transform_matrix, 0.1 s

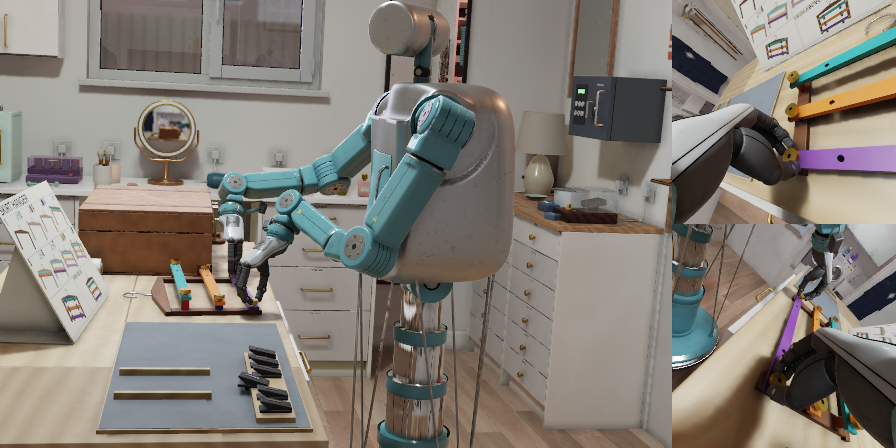R 422 -298 36, 0 0 -100, 7 100 0, 17, tips 16 31 124, 23 63 125, 6 63 124. L 396 20 39, 0 0 -100, -77 -64 0, 18, tips 15 -32 124, 24 -65 125, 7 -65 125. Base. Camera 559 2048 530, -16 -97 -15, -99 16 5
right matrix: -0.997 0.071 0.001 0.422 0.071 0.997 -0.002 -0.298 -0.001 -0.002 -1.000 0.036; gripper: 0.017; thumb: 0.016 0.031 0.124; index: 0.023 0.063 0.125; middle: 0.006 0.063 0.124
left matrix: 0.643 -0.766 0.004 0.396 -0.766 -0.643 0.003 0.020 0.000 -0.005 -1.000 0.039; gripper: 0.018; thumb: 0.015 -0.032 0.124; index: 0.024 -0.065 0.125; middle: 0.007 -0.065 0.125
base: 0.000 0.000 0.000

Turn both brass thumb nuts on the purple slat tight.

right matrix: -0.983 0.185 0.000 0.422 0.185 0.983 -0.002 -0.297 -0.001 -0.002 -1.000 0.036; gripper: 0.002; thumb: 0.017 0.046 0.119; index: 0.023 0.058 0.123; middle: 0.006 0.056 0.122
left matrix: 0.548 -0.836 0.004 0.396 -0.836 -0.548 0.002 0.020 0.000 -0.005 -1.000 0.039; gripper: 0.003; thumb: 0.016 -0.040 0.121; index: 0.023 -0.060 0.124; middle: 0.006 -0.059 0.123
